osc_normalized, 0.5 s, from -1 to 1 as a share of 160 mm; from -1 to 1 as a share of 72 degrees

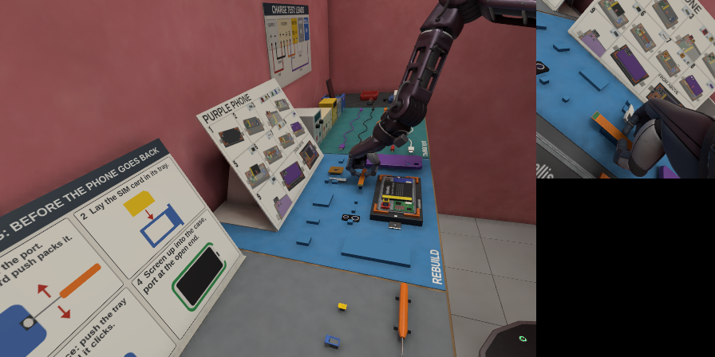R 243 -570 823, 0 0 -100, 49 -87 0, 2, tips 14 26 91, 16 45 92, 5 37 57, -8 34 52, -18 33 47. Base. Camera 828 -134 1201, -49 -75 -45, -79 60 -12

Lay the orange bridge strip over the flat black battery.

[0.000, 0.001, 0.022, 0.000, 0.000, 0.000, 1.00, 0.000, 0.000, 0.000, 0.000, 0.000, 0.000, 0.001, 0.007, -0.009, 0.001, 0.005, -0.017, -0.002, 0.007, -0.008, 0.000, 0.000, 0.000]
